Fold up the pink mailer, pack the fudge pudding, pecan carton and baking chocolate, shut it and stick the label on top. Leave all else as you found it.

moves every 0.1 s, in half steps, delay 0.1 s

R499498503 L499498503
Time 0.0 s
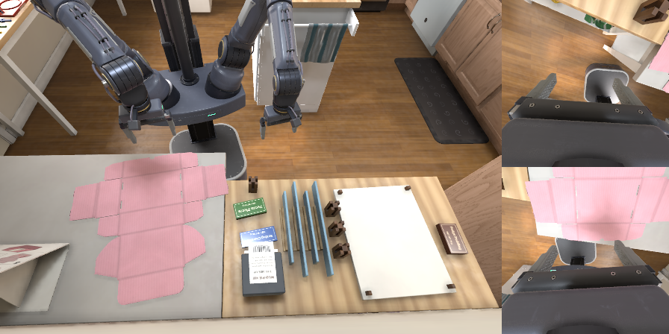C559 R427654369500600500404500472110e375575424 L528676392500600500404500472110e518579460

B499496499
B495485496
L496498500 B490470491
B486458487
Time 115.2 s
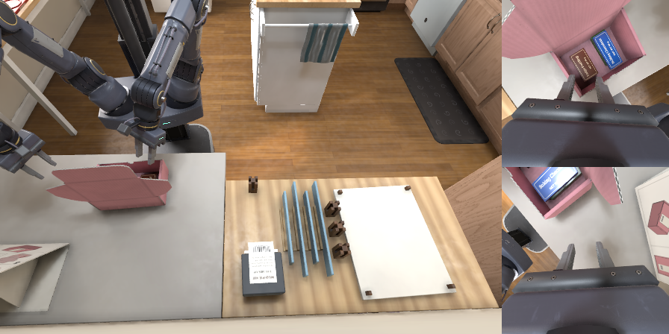C559 R345667344506600500468502405040e327592419 L418670359470590468417493556039e458591448

R513500428500452500500 L592480486495558507500
R510500432500464500500 L585490465495558507500
R506498450499474498500 L577494449495558507500
R502498474497486499500 L559498431493554508500
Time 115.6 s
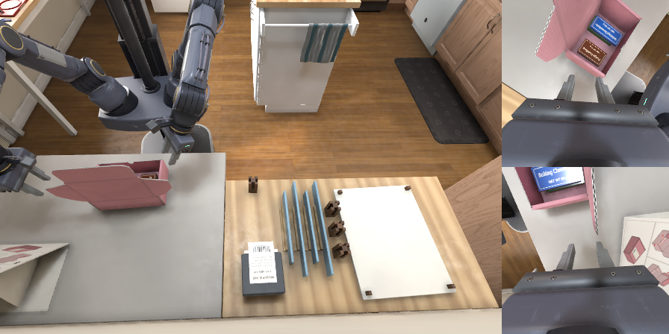C559 R348667330505600503503503400040e331601405 L438665355454587481449491586039e469597443

R501498493 L537498423489548510500
R499498503500500500500 L519498432488538508500
L507500449490526507500
L500498469493514504500
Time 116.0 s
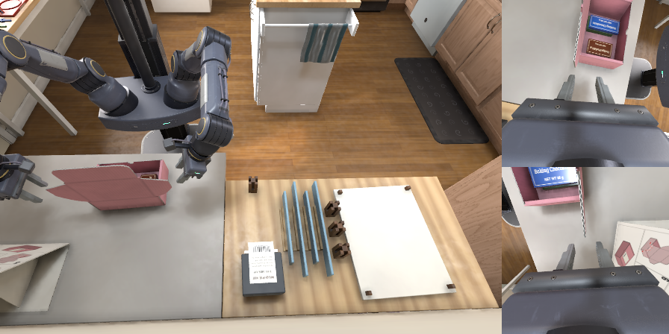C559 R349667326505600503510503401040e332603402 L448665340444582495483495598039e473614422

L497498486496506502500
L498498496
hold
hold
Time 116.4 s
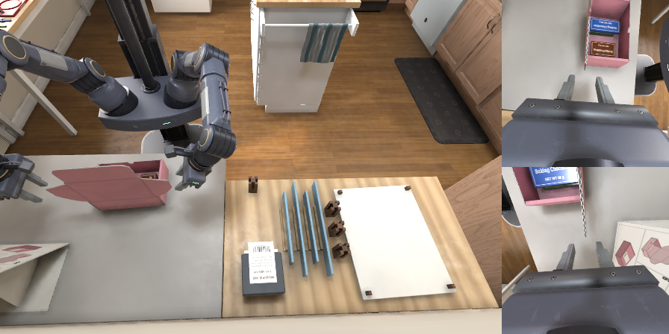C559 R349667326505600503510503401040e332603402 L448665335441581496490497599039e472620416

hold
hold
L498498501
L496498502
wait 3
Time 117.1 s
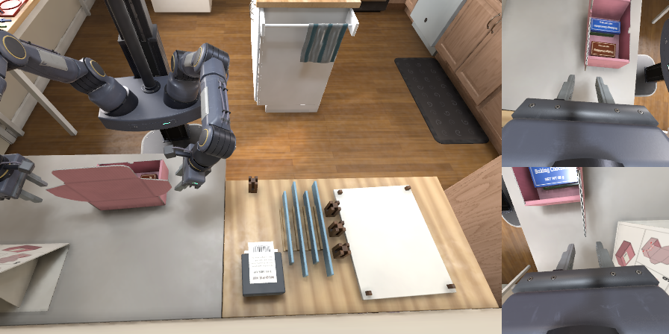C559 R349667326505600503510503401040e332603402 L448665335441581496490497599039e471620416

R510500502 L489500501
R521504502 L478504500
R536506504 L464506500
R543508505498498501500 L457508500
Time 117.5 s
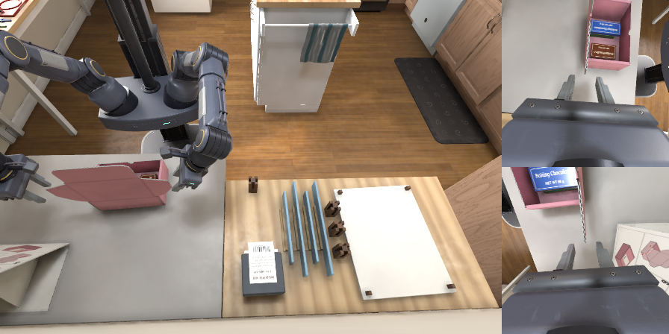C559 R352668326505600503510503401040e333604401 L445665335442581496490497599039e471619416

R539508505 L463506499
R525506505500500500460 L475506499500500500460
R513502503 L485502501
hold
